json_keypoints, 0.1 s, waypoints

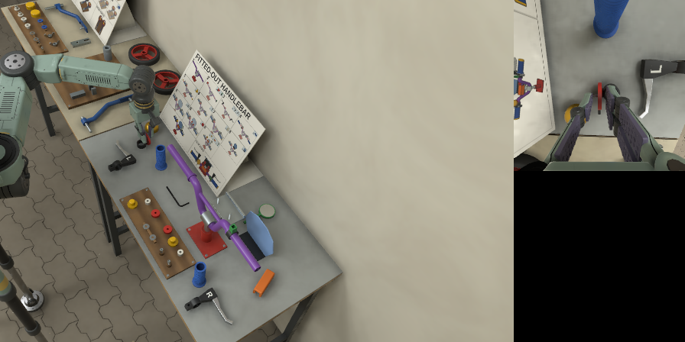R 686 112 48, 0 0 -100, -100 -4 0, 22. Base. Camera 250 -908 1263, 44 45 -78, 82 -56 14
{"arm": {"points": [685.7, 112.5, 168.1, 706.8, 113.2, 48.1, 664.7, 111.3, 48.1]}, "base": [0.0, 0.0, 0.000]}

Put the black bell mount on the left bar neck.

{"arm": {"points": [685.8, 113.7, 167.9, 696.3, 112.9, 48.0, 676.1, 112.1, 47.9]}}
